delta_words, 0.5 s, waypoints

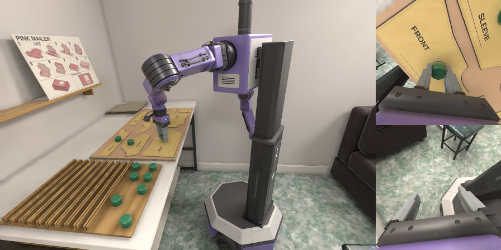R 555 820 1115, 42 75 -51, -59 -19 -78, 94. L -162 438 853, 0 100 0, -67 1 74, 33. Base. Camera 1286, -3 41 91, 100 7 0

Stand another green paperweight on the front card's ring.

R right 0 L right 2 down 14 away 4 tipaway 0 close 33 B501500500
